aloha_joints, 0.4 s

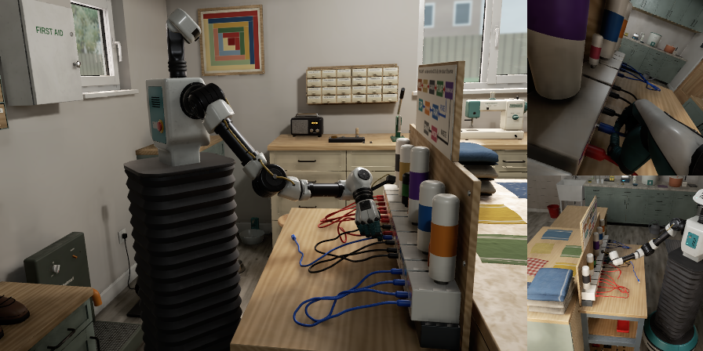R joints 20 29 60 -18 -95 131, 374 -615 70, 13 -32 -94, -76 -64 11, 0, tips 18 39 106, 19 54 108, 6 45 63, -10 44 56, -22 42 51. Torso joints 425. Base. Camera -644 -1516 593, 53 82 -22, 83 -55 -4
[0.354, 0.507, 1.039, -0.319, -1.665, 2.293, 0.00, 0.018, 0.039, 0.106, 0.019, 0.054, 0.108, 0.006, 0.045, 0.063, -0.010, 0.044, 0.056, -0.022, 0.042, 0.051, 0.425, 0.000, 0.000, 0.000]

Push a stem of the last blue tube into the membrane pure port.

[0.411, 0.505, 0.961, -0.339, -1.614, 2.293, 0.00, 0.022, 0.064, 0.086, 0.026, 0.028, 0.086, 0.006, 0.046, 0.062, -0.010, 0.044, 0.055, -0.022, 0.042, 0.051, 0.425, 0.000, 0.000, 0.000]
